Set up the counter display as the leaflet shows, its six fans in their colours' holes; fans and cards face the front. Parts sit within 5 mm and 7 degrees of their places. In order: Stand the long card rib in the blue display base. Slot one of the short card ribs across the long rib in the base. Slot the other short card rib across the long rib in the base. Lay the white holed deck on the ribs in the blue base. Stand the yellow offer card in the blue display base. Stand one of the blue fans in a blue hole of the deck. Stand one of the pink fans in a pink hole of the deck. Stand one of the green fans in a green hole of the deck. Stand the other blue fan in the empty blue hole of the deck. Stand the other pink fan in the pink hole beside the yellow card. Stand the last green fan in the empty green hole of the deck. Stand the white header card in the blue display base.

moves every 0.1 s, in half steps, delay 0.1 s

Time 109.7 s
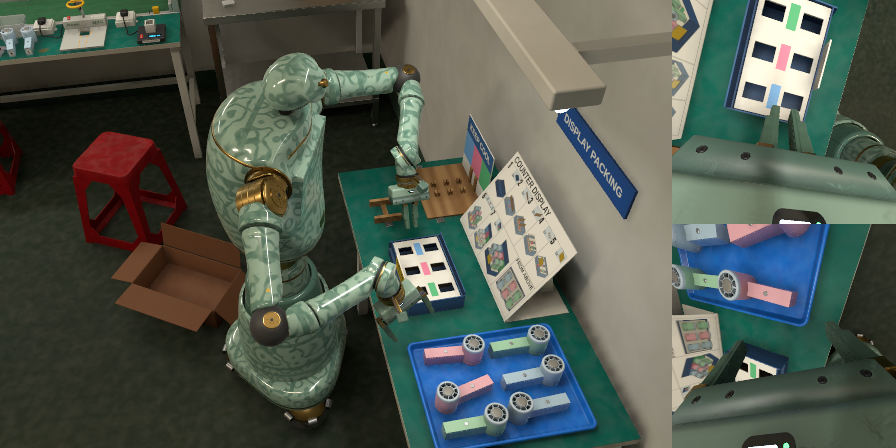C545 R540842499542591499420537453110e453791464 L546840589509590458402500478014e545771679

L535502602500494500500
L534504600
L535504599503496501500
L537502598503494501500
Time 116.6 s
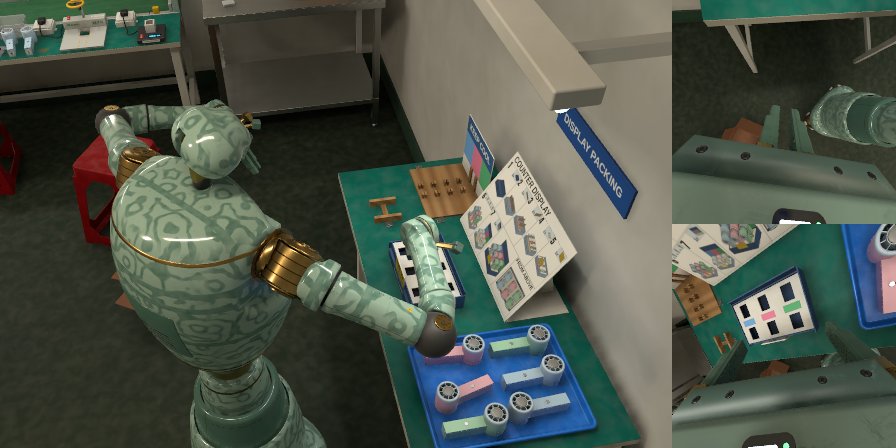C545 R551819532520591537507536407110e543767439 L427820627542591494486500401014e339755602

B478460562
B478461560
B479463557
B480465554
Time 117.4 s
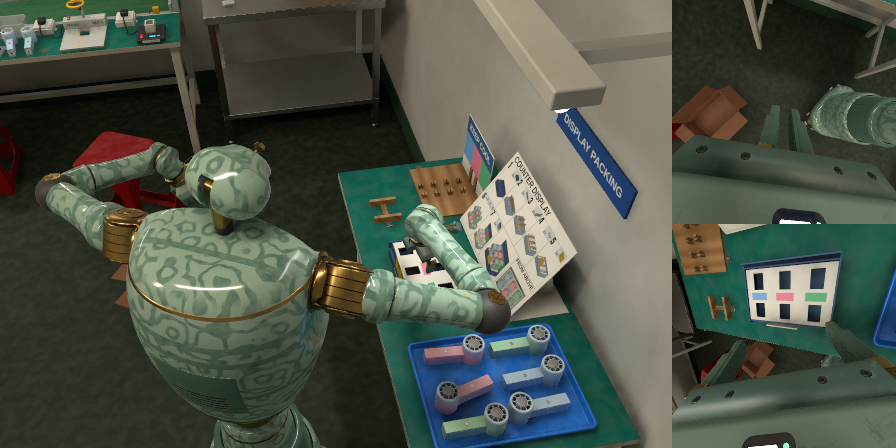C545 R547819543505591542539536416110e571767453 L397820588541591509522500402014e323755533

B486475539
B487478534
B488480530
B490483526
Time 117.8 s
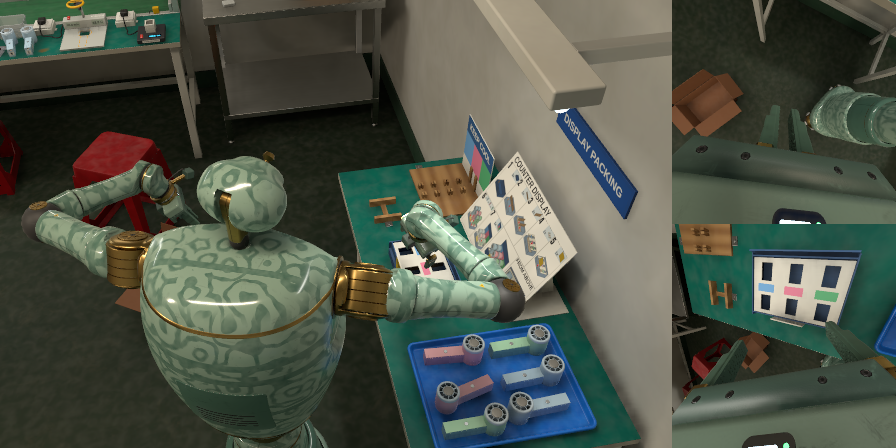C545 R544820547500591542549536421110e580767461 L390820573540591514533500406014e323755510

B491486523
B493489518
B494491514
B496494510
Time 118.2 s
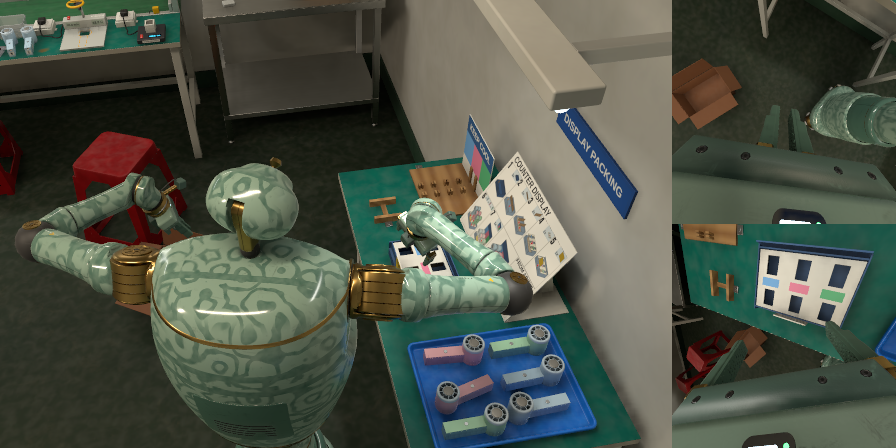C545 R543819548497591542555536425110e584767465 L387820563539591517540500408014e325755496

hold
hold
hold
hold
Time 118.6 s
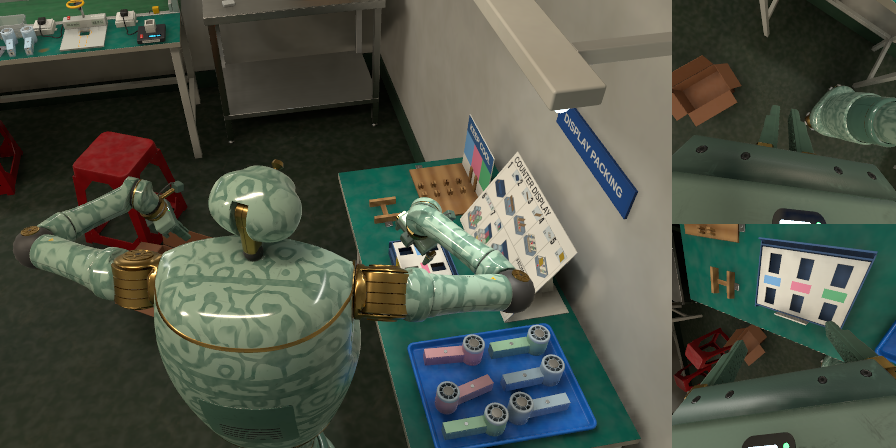C545 R542819549496591542556536426110e585767466 L386820561539591518542500409014e325755492

hold
hold
Re493522495
Re483544491
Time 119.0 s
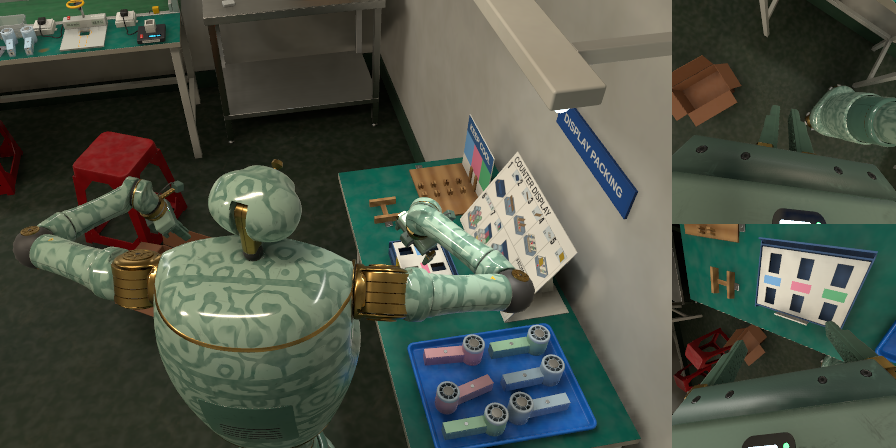C545 R542819549496591542556536426110e585767466 L386820561539591518542500409014e325755492

Re478554489
Re474558490
Re467562491
Re459566493
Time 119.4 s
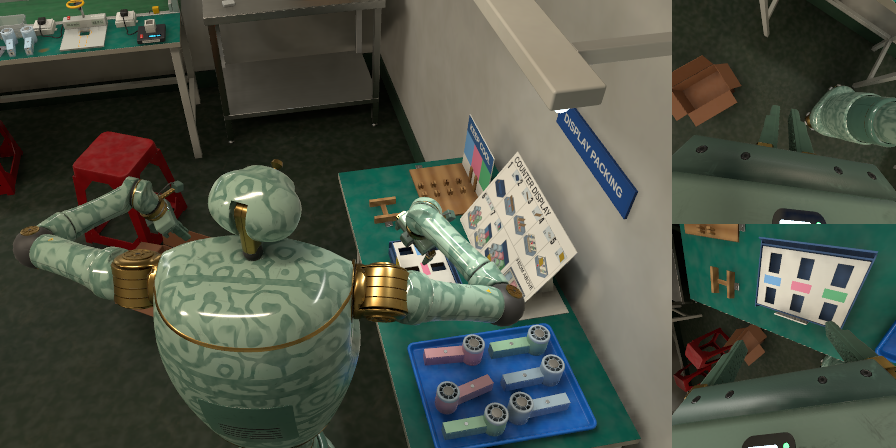C545 R542819549496591542556536426110e580778464 L386820561539591518542500409014e325755492

R500498500e451568495
Re443568497
R500500500e434568501
Re427566505
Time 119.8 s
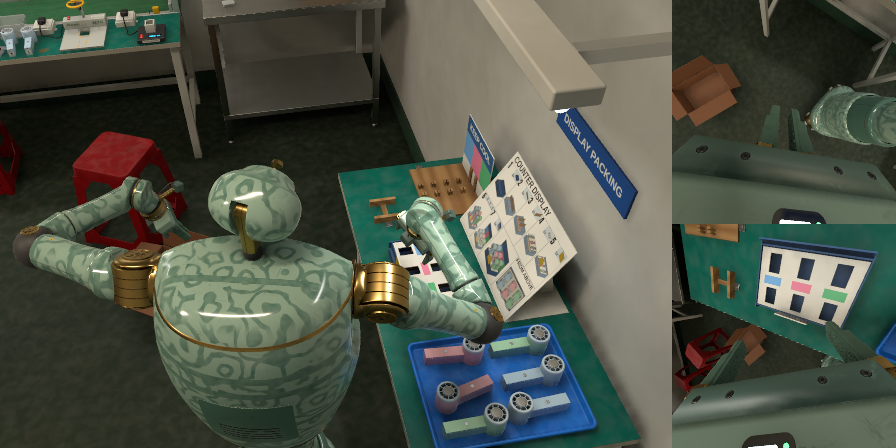C545 R542819549496591542556537426110e570793463 L386820561539591518542500409014e325754492

R500500500e431554509
Re462528506
hold
hold
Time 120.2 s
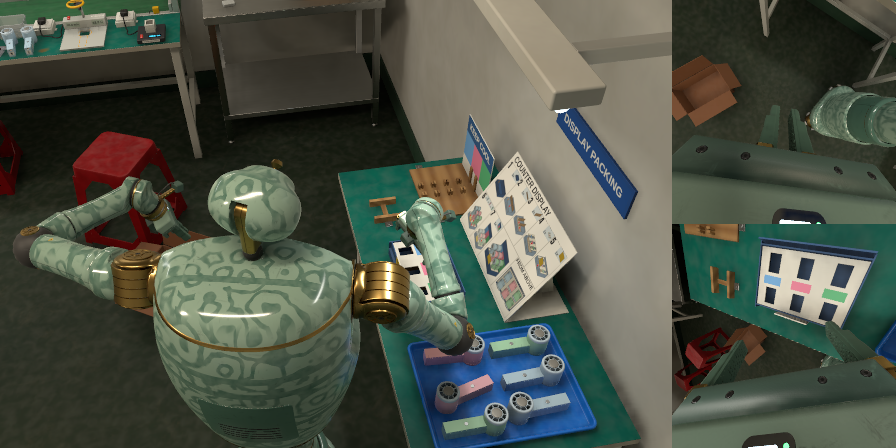C545 R542819549496591541556536426110e557804464 L386820561539591518542500409014e325755492

hold
R519502485499508503496
R540506466495516507490
R558510451492522511500e524494452
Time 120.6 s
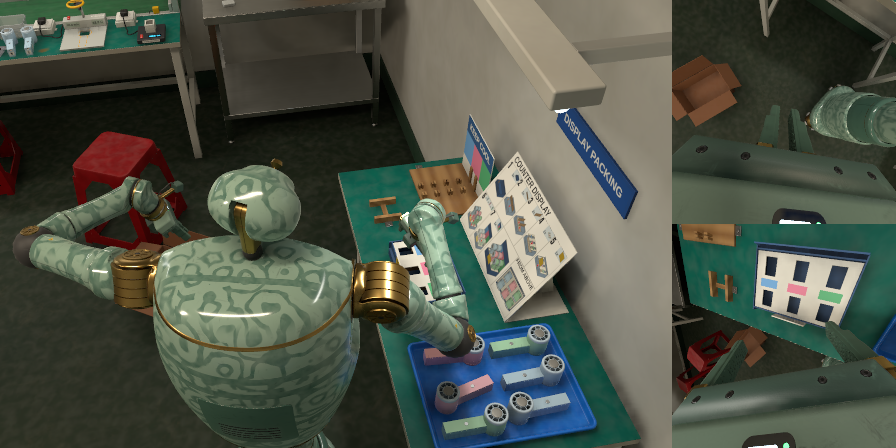C545 R545820547496591541552537423100e558804462 L386820561539591518542500409014e325755492

R569512443492528514494e523492443
R573512438492530514500e523488439
R574512435490530515493e521486440
R577512433490530515500e519486444
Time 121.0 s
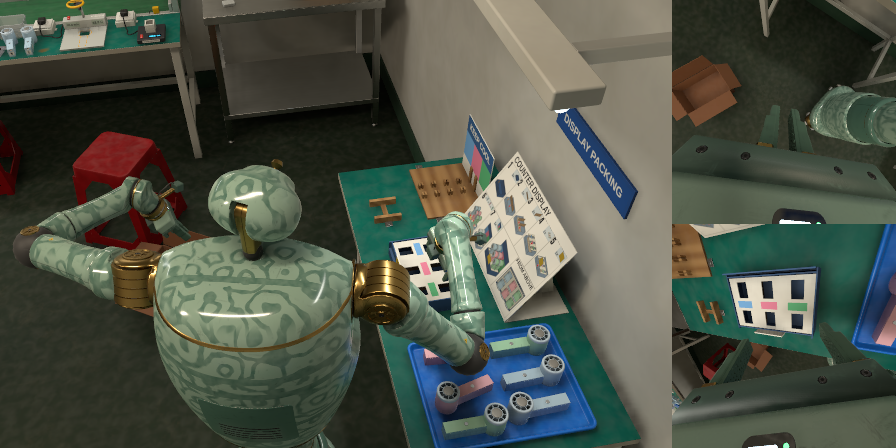C545 R560823534495593536531536412087e563802450 L386820561539591518542500409014e325754492

R578514435489530513494e514486448
R578516435489530513500e510486453
R580516434490532515495e508486457
R578516435490530515500e506488462
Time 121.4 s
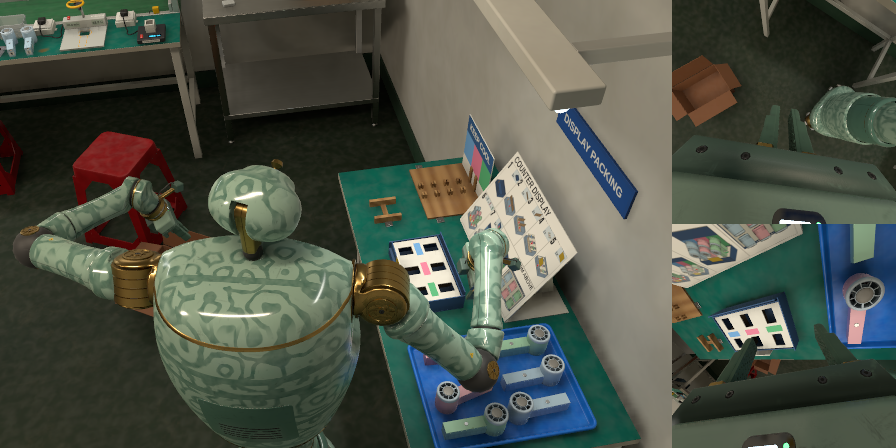C545 R578826519492595531505531405076e566799438 L386820561539591518542500409014e325755492

R579518432489530513500e506486467
R578520435489530513500e508486473
R580522434489528513500e509488479
R580524434491528512500e508488486
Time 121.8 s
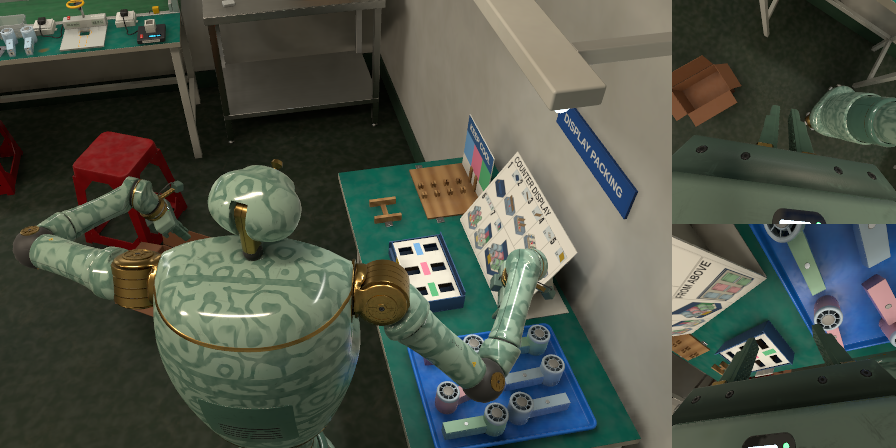C545 R595830504487596526480523405076e567796430 L386820561539591518542500409014e325754492

R578524435491528512500e510486490
R576524434491526512500e514484497
R576526436491526512500e516484505
R579526437491528512500e521480513
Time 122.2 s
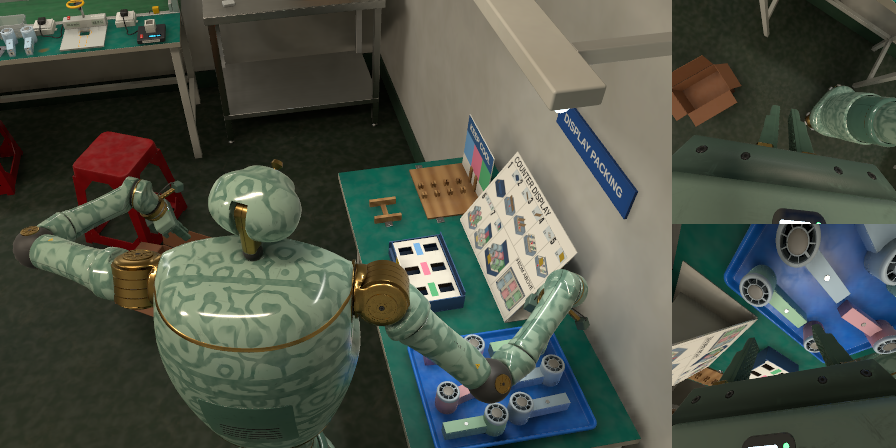C545 R613836490482596523458514410076e570793428 L386820561539591518542500409014e325755492

R577526438490528510500
R568528446492524509500
R555532455493520508500
R531536473494514506500
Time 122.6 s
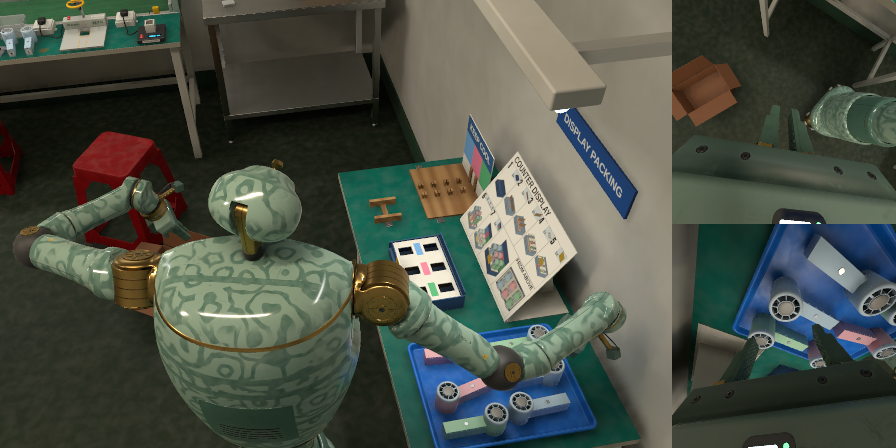C545 R629842477477595521441504420076e576788432 L386820561539591518542500409014e325755492

R511536491497508502500
R502522499497504499500
hold
R500500500
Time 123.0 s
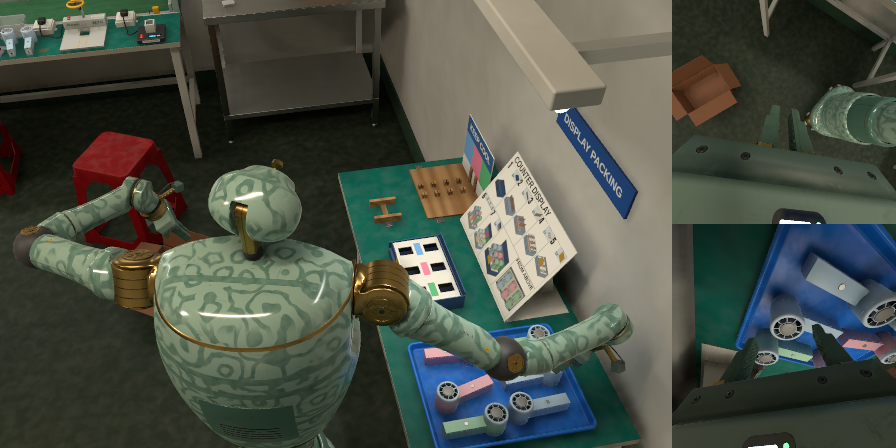C545 R631848474476595520436500423076e578786437 L386820561539591518542500409014e325755492

hold
hold
R493518499
R487534501500500500496
R486540503
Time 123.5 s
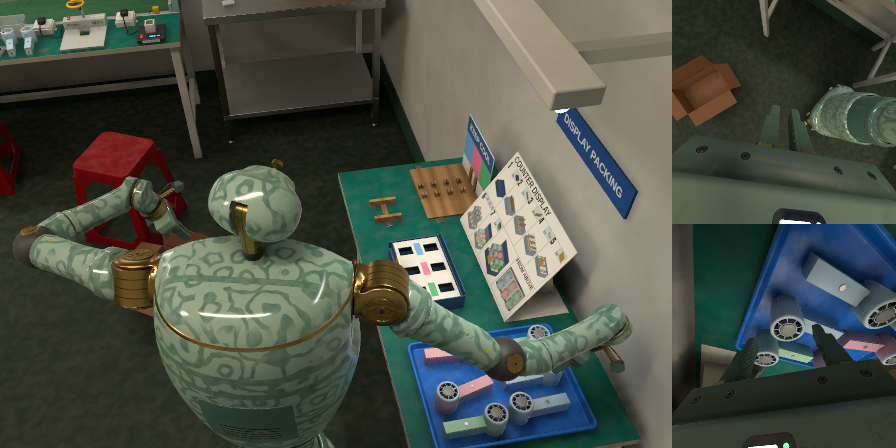C545 R631849474477595520436500423076e577787437 L386820561539591518542500409014e325755492

R488538507499500498496
R490536506
R493532504
R497518502
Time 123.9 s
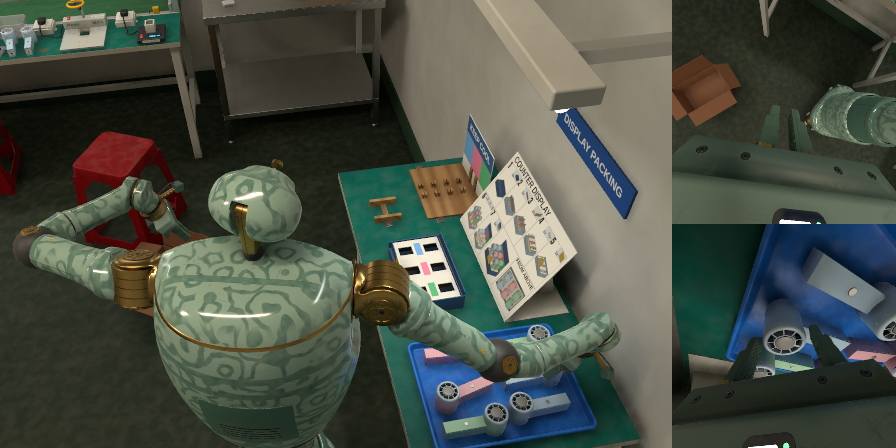C545 R628858475477595519436500423068e575790438 L386820561539591518542500409014e325755492

R498504501
hold
R500498500500500500482
hold
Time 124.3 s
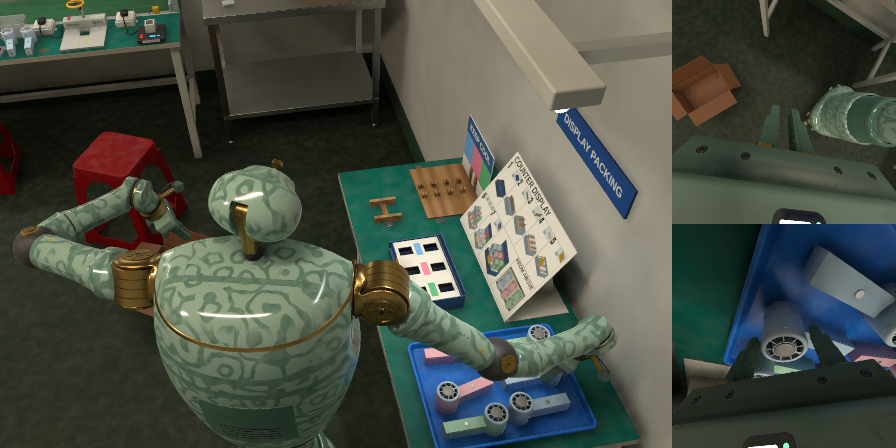C545 R627861476477595519436500423068e575791439 L386820561539591518542500409014e325755492

hold
hold
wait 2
R499472498500500500490
R499442498501500497500
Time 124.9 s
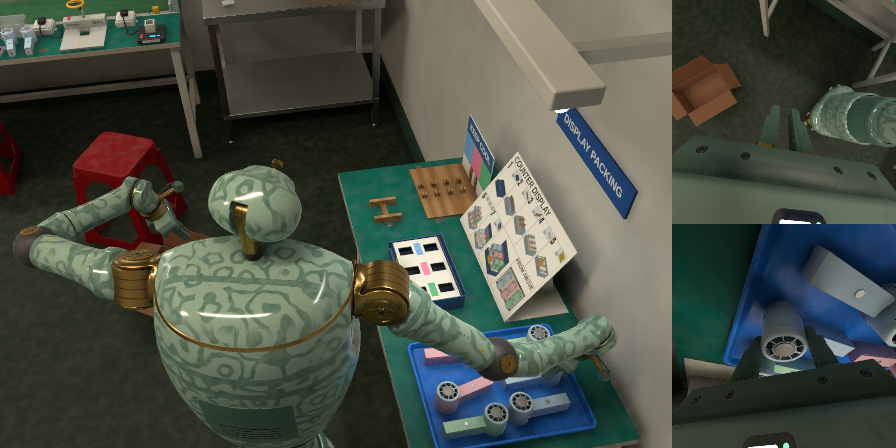C545 R627860476477595519436500423057e575790439 L386820561539591518542500409014e325755492

R499416498
R497400502501500497500
R486398512501500490500
R471406526503500485500e488498459
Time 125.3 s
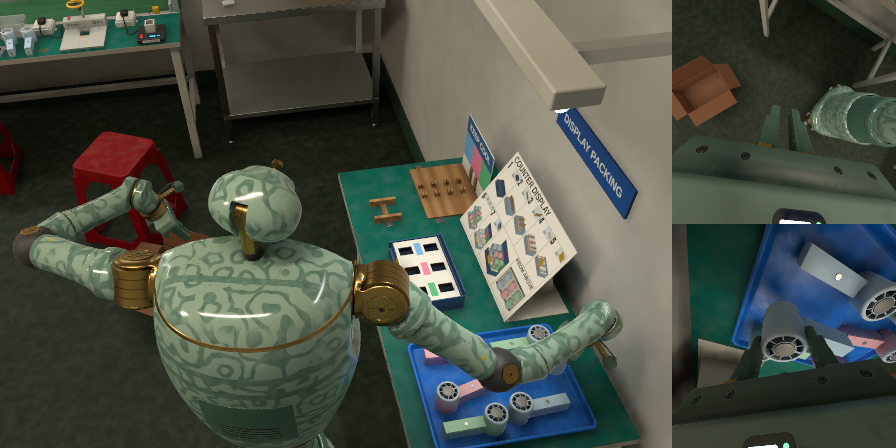C545 R627843476480596520436503423057e575789431 L386820561539591518542500409014e325755492

R450428546505498476500
R437454563506498469500
R429468570506500467500
R427474571506500467500
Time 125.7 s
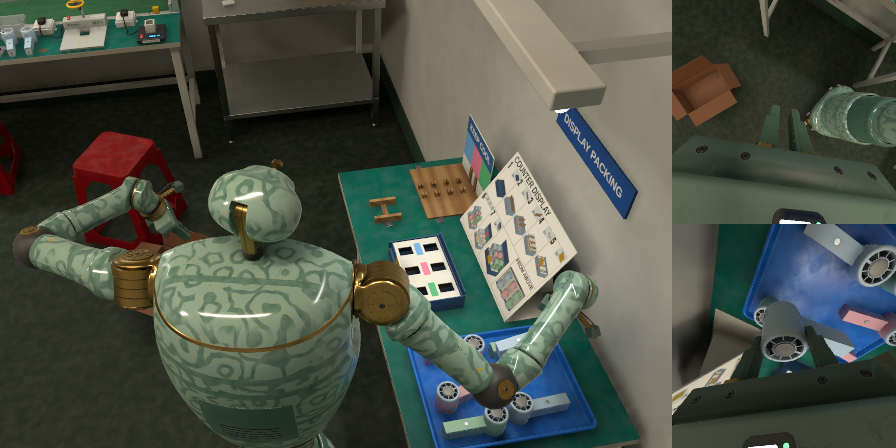C545 R617828486499597522438517423057e570791422 L386820561539591518542500409014e325755492

R426476572506498467500e474530510
R427476574506498467500
R427474574508500466500
R428474573508500466500e496518537
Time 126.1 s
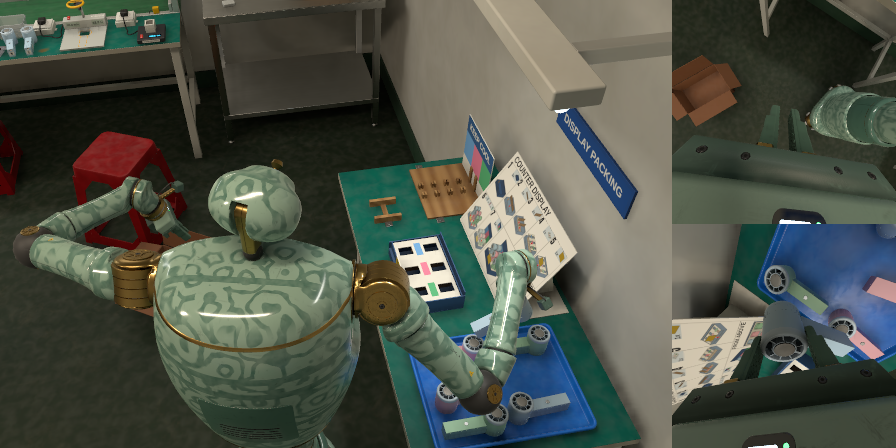C545 R601822502525593526446536424057e565797424 L386820561538591518542500409014e325755492

R432478575506498467500e496520555
R435480580506498467500e494520570
R439482583506498467500
R440486585505498468500
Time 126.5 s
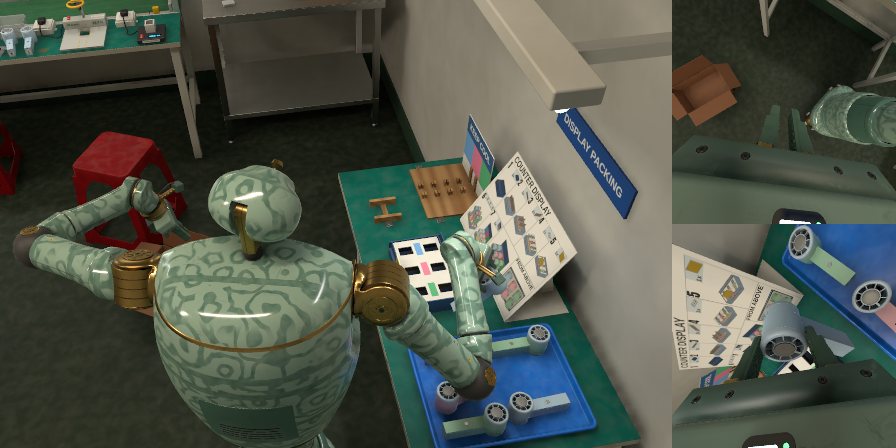C545 R586817519549582531458553426057e563801436 L386820561538591518542500409014e325755492

R443490590506500469500
R446492592506500469500
R450498595506498469500
R454500597506496469500
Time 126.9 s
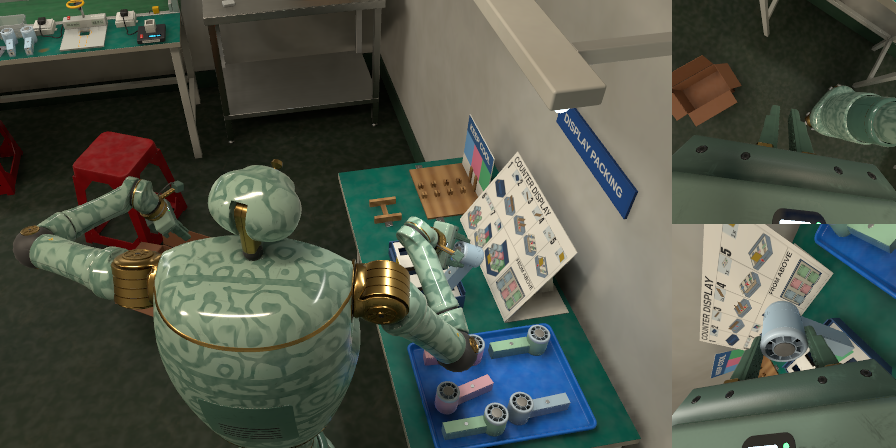C545 R574815539568565533473564428057e557806456 L386820561538591518542500409014e325755492

R459504599504498470500
R462506600505498472500
R462506600505498472500
R463508597503498473500
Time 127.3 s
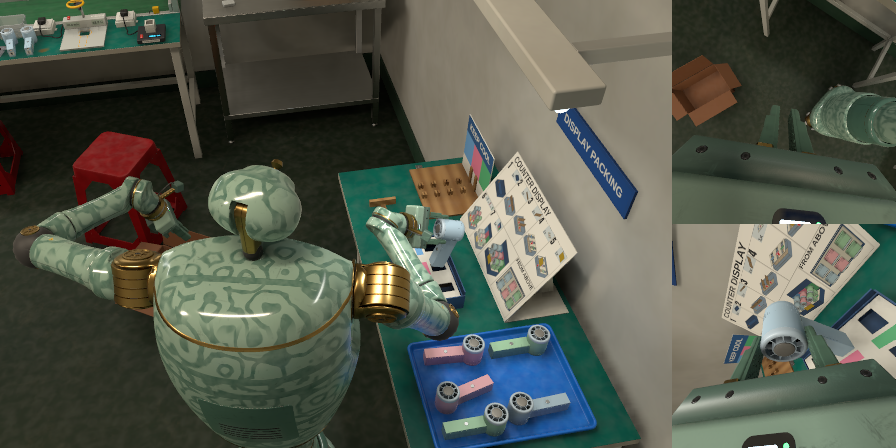C545 R564815561581546536490572431057e549804477 L386820561538591518542500409014e325754492

R470516586502498478500
R480526571501498486500
R493532552501498493500
R502534536
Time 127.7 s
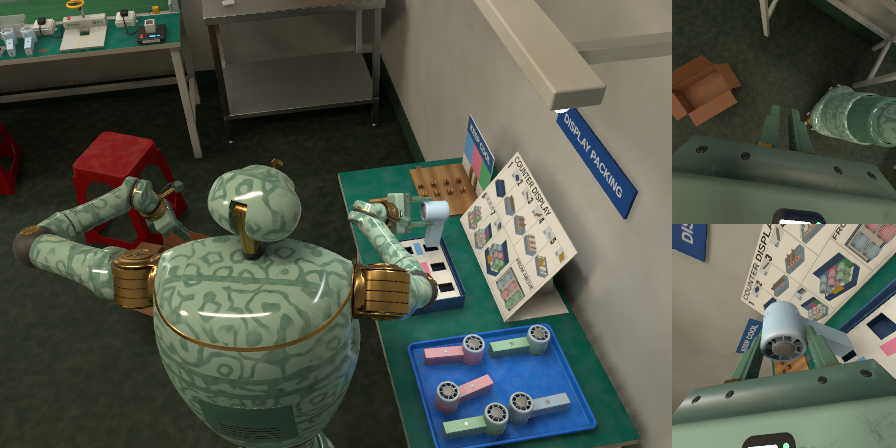C545 R557818581588529538504574433057e539798494 L386820561538591518542500409014e325754492

R504524516
R503512501498500501500
hold
hold
